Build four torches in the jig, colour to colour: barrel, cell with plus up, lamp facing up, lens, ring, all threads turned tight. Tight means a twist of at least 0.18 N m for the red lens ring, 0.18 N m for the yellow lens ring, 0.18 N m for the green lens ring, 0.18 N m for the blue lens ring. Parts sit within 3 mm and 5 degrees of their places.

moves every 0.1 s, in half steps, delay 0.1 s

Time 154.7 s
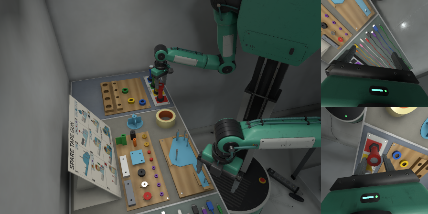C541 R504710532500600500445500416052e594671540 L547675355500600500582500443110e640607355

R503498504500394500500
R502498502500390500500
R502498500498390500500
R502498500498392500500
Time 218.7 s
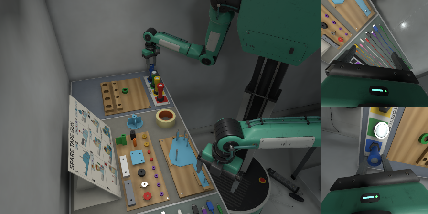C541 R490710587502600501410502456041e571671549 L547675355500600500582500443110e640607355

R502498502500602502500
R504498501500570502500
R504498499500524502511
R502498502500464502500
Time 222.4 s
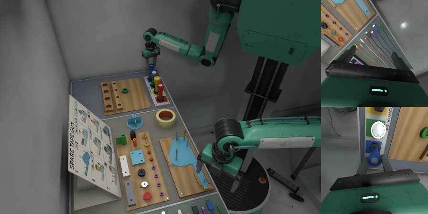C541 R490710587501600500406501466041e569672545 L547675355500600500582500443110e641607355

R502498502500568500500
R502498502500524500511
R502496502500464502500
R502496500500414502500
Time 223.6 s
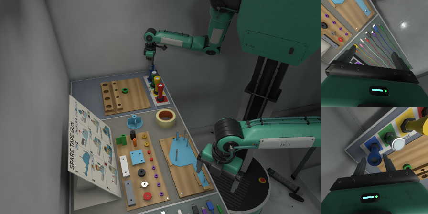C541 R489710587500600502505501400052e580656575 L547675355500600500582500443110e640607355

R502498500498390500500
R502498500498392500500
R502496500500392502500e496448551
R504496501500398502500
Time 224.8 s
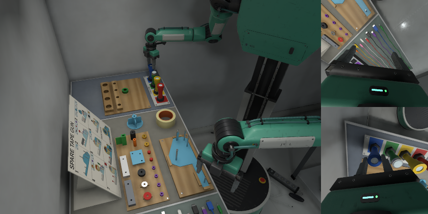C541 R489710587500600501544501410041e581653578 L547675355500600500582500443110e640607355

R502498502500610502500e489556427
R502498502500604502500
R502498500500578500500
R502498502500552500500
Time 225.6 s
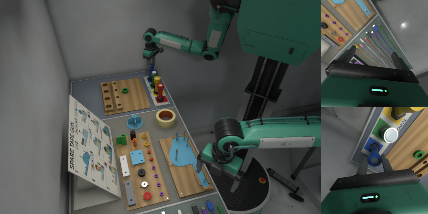C541 R490710587501600501440501420041e576666559 L547675355500600500582500443110e640607355

R502498502500566502500
R502498502500594500500
R502498500500606500500
R502498500500602500500
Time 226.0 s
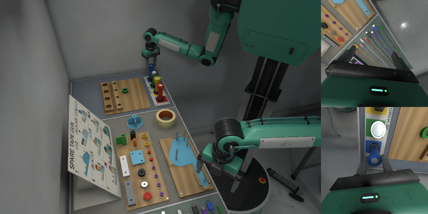C541 R490710587502600500403502476041e569671546 L547675355500600500582500443110e640607355

R502498500500568500500
R502498502500522502511
R504496501500464502500
R504498501500414502500
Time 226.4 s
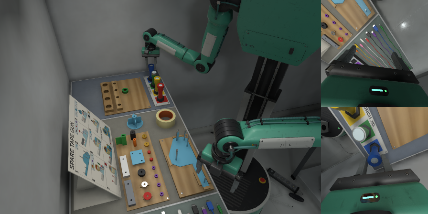C541 R490710587502600501400502493052e568673542 L547675355500600500582500443110e641607355

R502498500498394500500
R502498500498390500500
R502498500500390500500
R502498500500392502500
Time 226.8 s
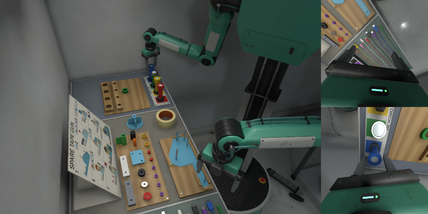C541 R490710587502600501437502422052e576666559 L547675355500600500582500443110e640607355

R502498500498392502500
R504498499500392500500
R502498502500392500500
R502498502498390500500e506450564
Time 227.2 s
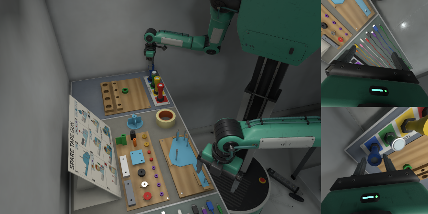C541 R489710587500600502505502400052e580656575 L547675355500600500582500443110e640607355

R502498502498392500500
R502498500500392500500
R502496500500390502500
R504496499498398500500
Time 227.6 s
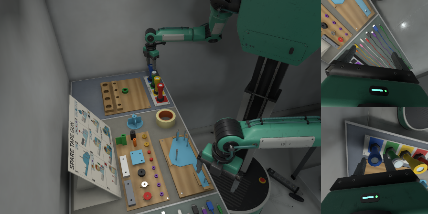C541 R489710587500600501578501437052e581643589 L547675355500600500582500443110e640607355

R504498501498434500500
R502498502500468500500
Re500502498
hold
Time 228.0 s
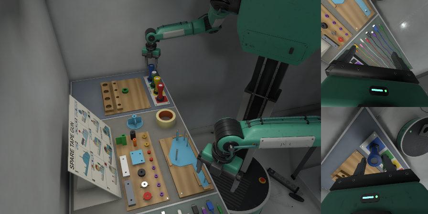C541 R489710587499600501597501475052e580638593 L547675355500600500582500443110e640607355

hold
hold
R502498502500540502485
R502498500500580502500
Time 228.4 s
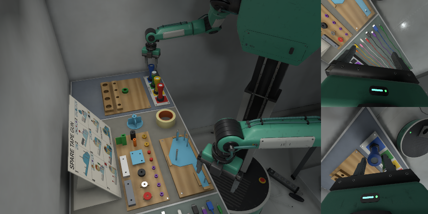C541 R489710587499600501596501471052e580640591 L547675355500600500582500443110e640607355

R502498500500596500500
R502498500500596500493e500554447
R502498500500596500500
R502498500500596500500
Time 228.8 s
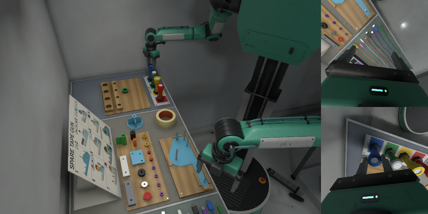C541 R489710587500600501553501415041e581651580 L547675355500600500582500443110e640607355

R502498500500596500500
R502498500500596502500
R502498500500594502500e484546434
R502498502500594500500
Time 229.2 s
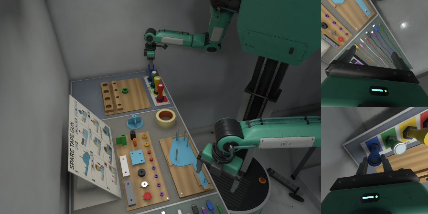C541 R490710587500600502483502401041e579661567 L547675355500600500582500443110e640607355

R502498502498596500500
R502498502498596502500
R502498502500596502500
R502498502500596500500
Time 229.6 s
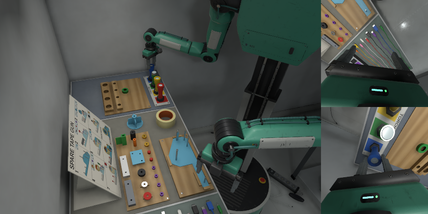C541 R490710587501600501422501438041e573669553 L547675355500600500582500443110e640607355

R502498500500596500500
R502498500500588500500
R502498500498558502500
R502498502498522502511
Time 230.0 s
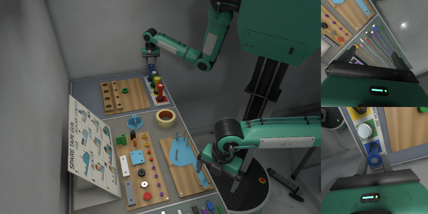C541 R490711586502600500400502500041e566673541 L547675355500600500582500443110e640607355

R502498502500464502500
R502498502502414502500
R502498500500394500500
R502498500500392500500
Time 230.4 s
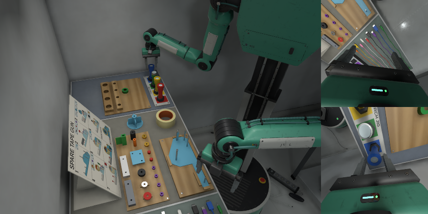C541 R490710587501600501407502465052e572670551 L547675355500600500582500443110e641607355

R502498500500390500500
R504498499498392500500
R502498500498392500500
R502498502500390500500
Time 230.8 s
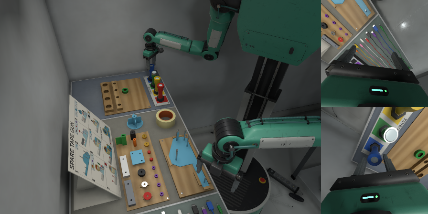C541 R490710587501600501464502407052e579661567 L547675355500600500582500443110e640607355

R502498502500392502500
R504498499498392502500
R504496499498392500500e503450560
R502496502500392500500
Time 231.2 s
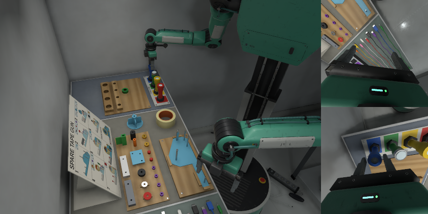C541 R489710587500600501545502411052e581650582 L547675355500600500582500443110e640607355

R502498502500392500500
R502498500498398500500
R502498500498432500500
R502498502500476500485
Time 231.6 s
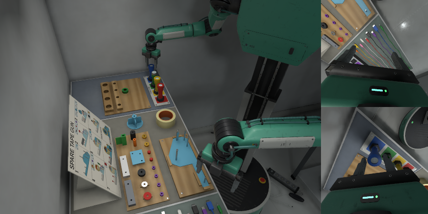C541 R489710587499600501594501467052e580638593 L547675355500600500582500443110e640607355

R504498499500536500500e505524479
R502496500500586502500
R502498500500606502493
R502498500500610500500e501560439
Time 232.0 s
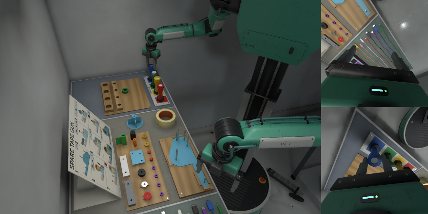C541 R489710587499600501577501436042e581646586 L547675355500600500582500443110e640607355

R502498502500610500500
R502498500500610500504
R502498502500608500500
R502498502500608500500e483554426
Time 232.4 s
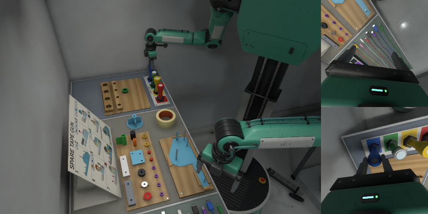C541 R490710587500600501503501400041e580658572 L547675355500600500582500443110e640607355

R502498502500608500500
R502498500500610500500
R502498500500610502500
R502498502500608502500
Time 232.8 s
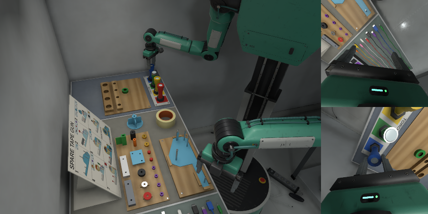C541 R490711587502600501428502431042e574668555 L547675355500600500582500443110e640607355

R502496502498608502500
R502496502498602500500
R502498500500568500500
R502498500500524502511
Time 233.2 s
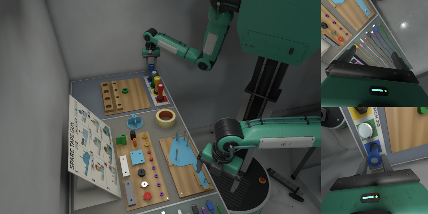C541 R490711586502600500400502504042e566673541 L547675355500600500582500443110e640607355

R502496502500464502500
R502496502500414500500
R502498502500394500500
R502500500500392502500
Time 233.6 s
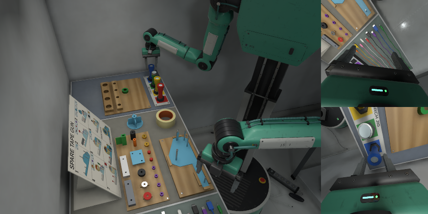C541 R490710587502600500406502465053e572670551 L547675355500600500582500443110e641607355

R502500500500390502500
R502498500500390500500
R502496500500390500500
R504498499498392500500
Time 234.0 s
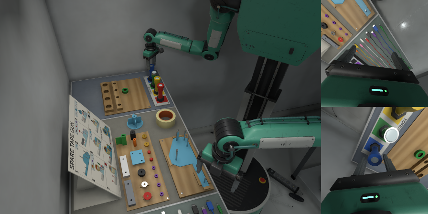C541 R489710587501600502464502407053e579661568 L547675355500600500582500443110e640607355

R504498501498392500500
R502498502500390500500
R502498500500392500500
R502498500498392500500e498448555
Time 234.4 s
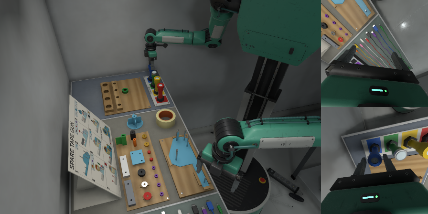C541 R489710587500600502545502411053e581649583 L547675355500600500582500443110e640607355

R502496502498392500500
R504496501498398500500
R504498499498432502500
R502498500500468502500
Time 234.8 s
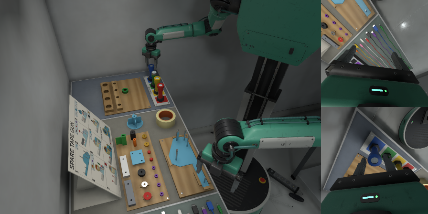C541 R489710587499600501595501467053e580638593 L547675355500600500582500443110e640607355

hold
hold
hold
hold
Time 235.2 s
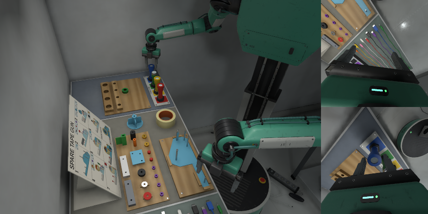C541 R489710587499600501597501475053e580638593 L547675355500600500582500443110e640607355

R502498502500538500481
R502498502500578500500e506546461
R502498500500592500500
R502498500500592500500
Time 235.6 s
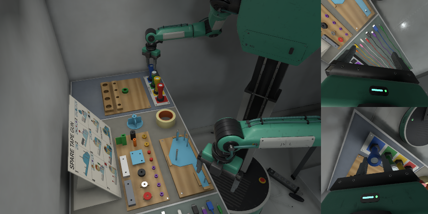C541 R489710587499600501575501434041e581645587 L547675355500600500582500443110e640607355

R502498500500592500500
R502498500500592500490
R502498500500594502500e495550440
R502498500500588502500
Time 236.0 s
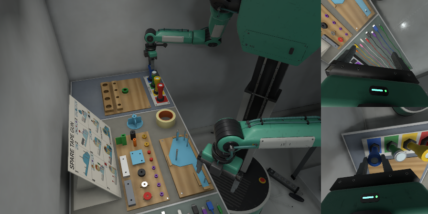C541 R490710587501600502514502401041e580655576 L547675355500600500582500443110e640607355

R502498502500568502500
R502498502498548502500
R502498502498538502500
R500498502500536500500
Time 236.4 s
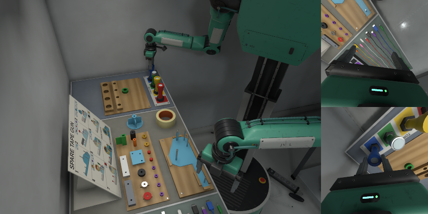C541 R490711587501600501472501404041e579661568 L547675355500600500582500443110e640607355

R500498500500536500500
R502498500500538502500
R502498500500538502500
R502498502500534502500
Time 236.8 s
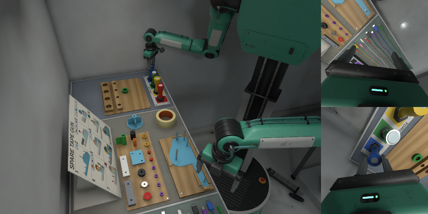C541 R490711587501600501446502416041e577664562 L547675355500600500582500443110e640607355

R502498502500526502500
R502498502500518502500
R502498502500492500500
hold
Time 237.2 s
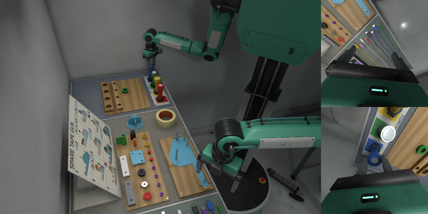C541 R490711587501600501439502421041e577665561 L547675355500600500582500443110e640607355

hold
hold
hold
R502498500500514500500
R502498500500526500500
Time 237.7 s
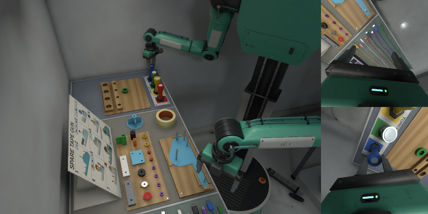C541 R490711587501600501440502420041e576665561 L547675355500600500582500443110e640607355

R502498500500526500500
R502498500500522502500
R502498500500516502500
hold
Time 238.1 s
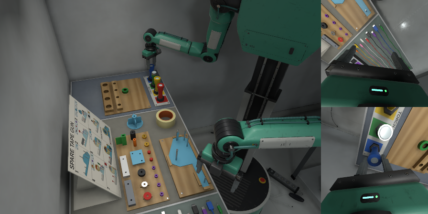C541 R490711586502600501428502431041e575667558 L547675355500600500582500443110e640607355

R502498502498506500500
R502498502500500500500
hold
hold
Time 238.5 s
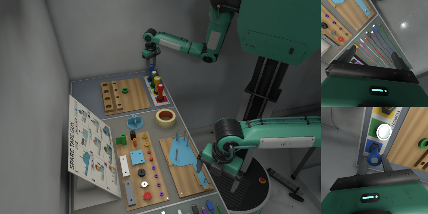C541 R490711586502600501427502432041e575667558 L547675355500600500582500443110e640607355

hold
hold
R502498500500500500512
hold
hold
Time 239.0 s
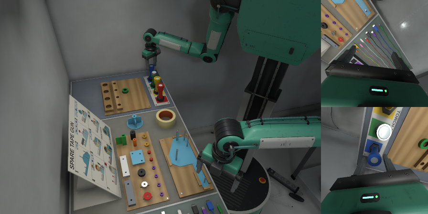C541 R490711586502600501427502432053e575667558 L547675355500600500582500443110e640607355

hold
R504486499500494502500
R502464500500480502500
R491450491500470500500
R467452471500466500500
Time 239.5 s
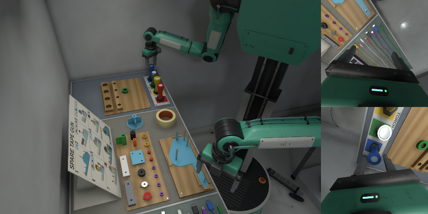C541 R489706586501600501434502425053e575665561 L547675355500600500582500443110e640607355

R448474451500464500500
R437506443500466500500
R432532442500466500500
R435544443500466500500
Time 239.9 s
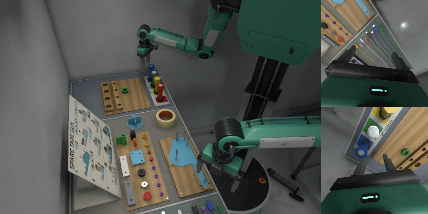C541 R475705574501600502459502409053e564664563 L547675355500600500582500443110e640607355

R439548447500468500500
R439552447500466502500
R440552449500466502500
R440550449500466502500
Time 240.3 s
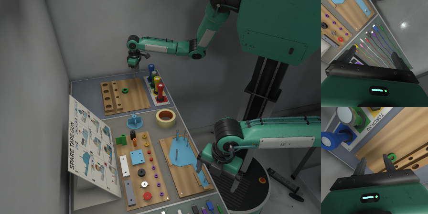C541 R460717562501600502484502401053e552663561 L547675355500600500582500443110e641607355

R444548454500466502500
R456542462500466500500
R469532472498468500500
R481522483498468502500
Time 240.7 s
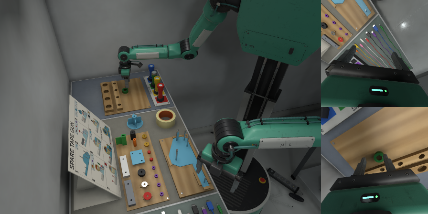C541 R449727553501600502510502401053e541661558 L547675355500600500582500443110e641607355

R491512491500472502500
R497506496
R500502498
hold
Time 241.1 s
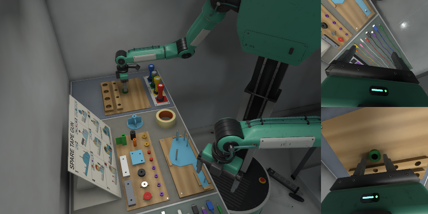C541 R448729552500600502523502403053e539660558 L547675355500600500582500443110e641607355

hold
hold
R505514503
R505528503
